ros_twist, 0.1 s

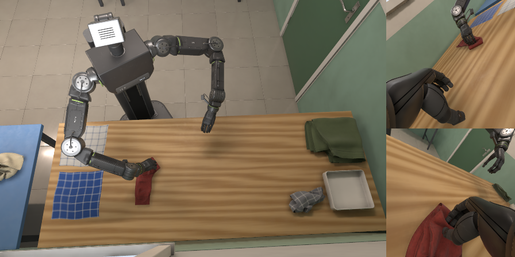R 481 -148 805, 0 0 -100, -12 99 0, 11, tips 13 30 103, 18 52 105, 4 54 104, -11 51 102, -23 52 92. L 475 240 902, 8 -12 -99, -57 81 -14, 52, tips 12 -7 105, 18 -71 105, 3 -72 105, -11 -72 102, -23 -72 92. Base. Camera 909 -119 2217, -32 20 -92, 54 84 0

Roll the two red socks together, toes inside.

right_twist: {linear: {x: 0.000, y: -0.006, z: 0.000}, angular: {x: 0.00, y: 0.00, z: 0.00}}
right_gripper: {position: 0.000}
right_thumb: {thumb_x: 0.000, thumb_y: 0.013, thumb_z: -0.001}
right_index: {index_x: -0.005, index_y: -0.011, index_z: 0.000}
right_middle: {middle_x: 0.000, middle_y: 0.000, middle_z: 0.000}
right_ring: {ring_x: 0.000, ring_y: 0.000, ring_z: 0.000}
right_little: {little_x: 0.002, little_y: -0.011, little_z: 0.000}
left_twist: {linear: {x: 0.000, y: 0.000, z: 0.000}, angular: {x: 0.00, y: 0.00, z: 0.00}}
left_gripper: {position: 0.052}
left_thumb: {thumb_x: 0.000, thumb_y: 0.000, thumb_z: 0.000}
left_index: {index_x: 0.000, index_y: 0.000, index_z: 0.000}
left_middle: {middle_x: 0.000, middle_y: 0.000, middle_z: 0.000}
left_ring: {ring_x: 0.000, ring_y: 0.000, ring_z: 0.000}
left_little: {little_x: 0.000, little_y: 0.000, little_z: 0.000}
cmd_vel: {linear: {x: 0.000, y: 0.000}, angular: {z: 0.00}}
